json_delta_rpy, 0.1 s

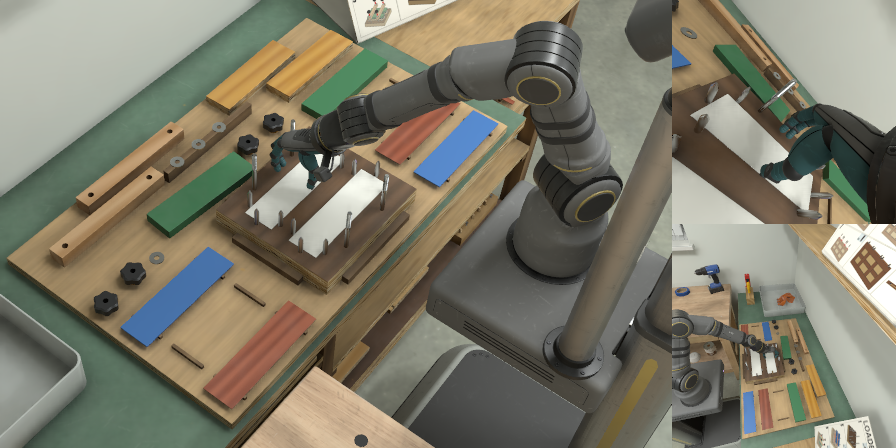R 470 145 83, 1 0 -100, 100 0 1, 52, tips 12 8 105, 18 72 105, 3 73 105. Base. Camera -186 1043 1326, 34 -53 -78, -80 -59 6

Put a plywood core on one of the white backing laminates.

{"arm": {"position": {"x": 8.1, "y": -5.0, "z": 20.3}, "grip": 0.78}}
